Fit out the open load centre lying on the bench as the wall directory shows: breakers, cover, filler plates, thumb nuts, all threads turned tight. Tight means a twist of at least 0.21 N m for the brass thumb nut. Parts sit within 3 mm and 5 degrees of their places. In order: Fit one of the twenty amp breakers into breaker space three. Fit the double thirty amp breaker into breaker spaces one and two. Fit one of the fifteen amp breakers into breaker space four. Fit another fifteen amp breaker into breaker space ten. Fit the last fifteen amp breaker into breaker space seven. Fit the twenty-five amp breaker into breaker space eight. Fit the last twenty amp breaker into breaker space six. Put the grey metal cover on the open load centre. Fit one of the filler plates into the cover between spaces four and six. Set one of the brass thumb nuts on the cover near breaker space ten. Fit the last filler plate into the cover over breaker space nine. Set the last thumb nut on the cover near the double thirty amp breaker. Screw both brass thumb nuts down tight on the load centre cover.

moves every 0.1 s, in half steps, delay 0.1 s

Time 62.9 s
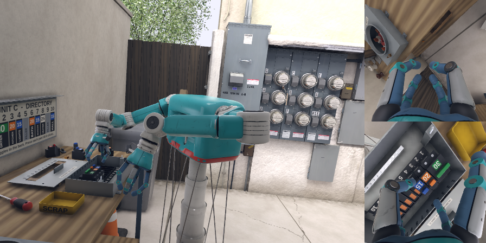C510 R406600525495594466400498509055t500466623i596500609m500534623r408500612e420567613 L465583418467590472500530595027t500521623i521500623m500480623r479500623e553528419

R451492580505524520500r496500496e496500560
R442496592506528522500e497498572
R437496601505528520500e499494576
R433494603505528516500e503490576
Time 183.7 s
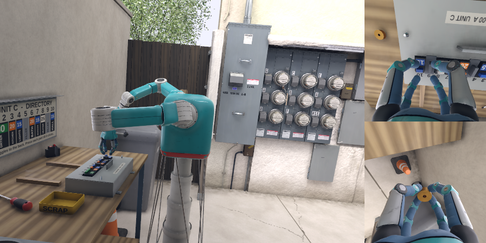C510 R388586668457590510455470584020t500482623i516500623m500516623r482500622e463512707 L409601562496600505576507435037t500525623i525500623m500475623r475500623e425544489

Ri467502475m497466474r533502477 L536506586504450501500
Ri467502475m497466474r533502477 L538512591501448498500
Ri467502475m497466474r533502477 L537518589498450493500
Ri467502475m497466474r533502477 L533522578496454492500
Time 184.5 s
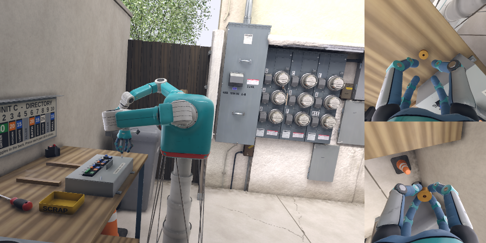C510 R388586668457590510455470584020t500482623i516500623m500516623r482500622e463512707 L422609592499600500599501490038t500526623i526500623m500474623r474500623e427551520

Rt499522486i467502475m497466473r533502476 L502524505
Ri467502475m497466474r533502477 L502512501
Ri467502475m497466474r533502477
Ri467502475m497466473r533502476
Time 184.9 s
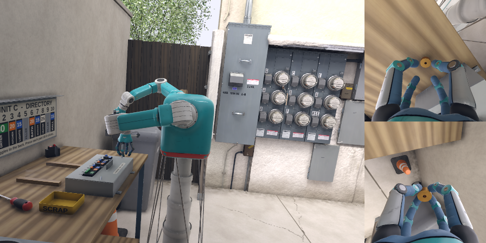C510 R388586668457590510455470584020t500482622i516500623m500516623r482500622e463512707 L422615595500600500600500494038t500526623i526500623m500474623r474500623e428555523

Ri467502475m497466473r533502476
Ri467502475m497466473r533502476
Ri467502475m497466473r533502476
Ri467502475m497466473r533502476
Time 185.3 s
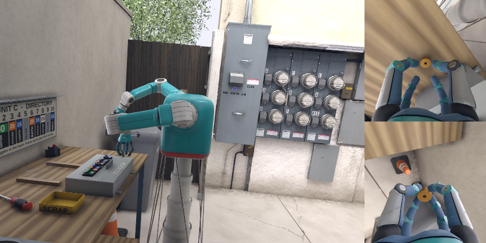C510 R388586668457590510455470584020t500482622i516500623m500516623r482500622e463512707 L422615594500600500600500494038t500526623i526500623m500474623r474500623e428555523

Ri467502475m497466473r533502476 L502506501
Ri467502475m497466473r533502476 L502518501
Ri467502475m497466473r533502476 L503528499
Ri467502475m497466473r533502476 L502534501
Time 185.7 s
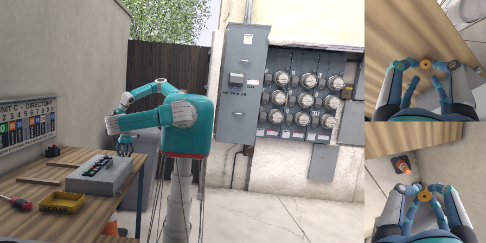C510 R388586668457590510455470584020t500482622i516500623m500516623r482500622e463512707 L422618594500600500600500494038t500526623i526500623m500474623r474500623e429557523

Ri467502475m497466473r533502476 L502532501
Ri467502475m497466473r533502476 L502524501
Ri467502475m497466473r534502476 L500514500
Ri467502475m497466473r534502476 L501506498
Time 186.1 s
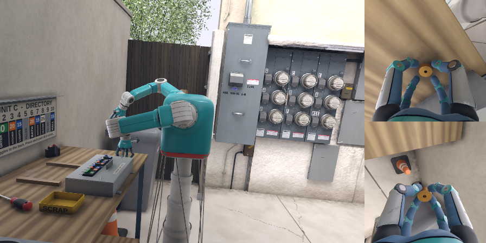C510 R388586668457590510455470584020t500482622i516500623m500516623r482500622e463512707 L422625595500600500600500494038t500526623i526500623m500474623r474500623e430560524

Ri467502475m497466473r534502476 L503502499
Ri467502475m497466473r534502476
Ri467502475m497466473r534502476
Ri467502475m497466473r534502476 Lt500496500i495500500m500505500r505500500
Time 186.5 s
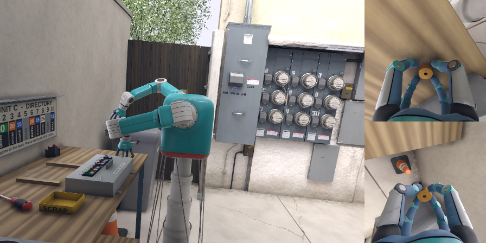C510 R388586668457590510455470584020t500482622i516500623m500516623r482500622e463512707 L422626594500600500600500494038t500526623i526500623m500474623r474500623e430560524

Ri467502475m497466473r534502476
Ri467502475m497466473r534502476 Lt500496500i495500500m500505500r505500500
Ri467502475m497466473r534502476 Lt500496500i495500500m500505500r506500500
Ri467502475m497466473r534502476 Lt500496500i495500500m500505500r505500500
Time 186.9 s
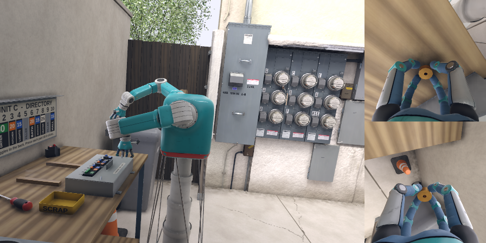C510 R388586668457590510455470584020t500482622i516500623m500516623r482500622e463512707 L422626594500600500600500494029t500521623i521500623m500479623r479500623e430560524

Ri467502475m497466473r534502476 Lt500496500i495500500m500505500r506500500
Rt499522486i467502475m497466473r534502476 Li499500500m500501500r501500500
Rt499522487i467502476m497466474r534502476 L500498500t500493496i488500494m500512494r513500493
Rt499522487i467502476m497466474r534502476 Lt500484491i475500485m500525485r526500484
